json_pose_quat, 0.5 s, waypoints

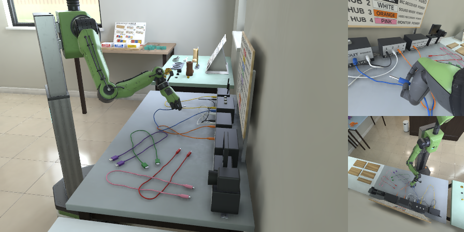R 460 -413 86, 33 9 -94, 3 -100 -8, 1, tips 19 37 106, 18 60 107, 7 46 62, -10 44 55. Base. Camera -174 -1646 663, 41 82 -41, 90 -44 0
{"arm": {"position": [0.460, -0.413, 0.086], "rotation": [0.044, -0.985, -0.008, -0.166], "gripper": 0.001, "thumb": [0.019, 0.037, 0.106], "index": [0.018, 0.060, 0.107], "middle": [0.007, 0.046, 0.062], "ring": [-0.010, 0.044, 0.055]}, "base": [0.000, 0.000, 0.000]}

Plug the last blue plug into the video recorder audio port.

{"arm": {"position": [0.461, -0.414, 0.084], "rotation": [0.043, -0.986, -0.012, -0.162], "gripper": 0.000, "thumb": [0.020, 0.046, 0.101], "index": [0.020, 0.051, 0.103], "ring": [-0.010, 0.043, 0.056]}, "base": [0.059, -0.005, -0.161]}
